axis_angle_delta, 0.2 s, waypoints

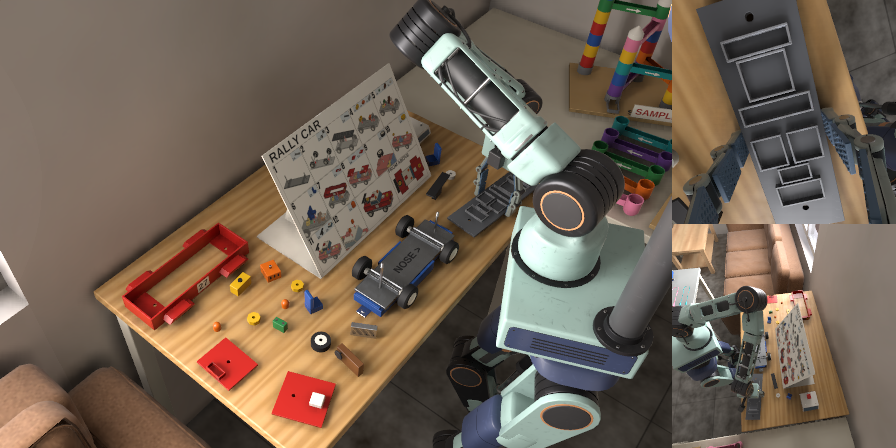R 133 -360 25, 0 0 -100, -85 52 0, 79. Base. Camera 192 845 1138, 18 -66 -73, -96 -28 1

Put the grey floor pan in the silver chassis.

position: 0.2 0.2 2.0; rotation: 0.32 0.08 0.94 0.1; gripper: 6.9
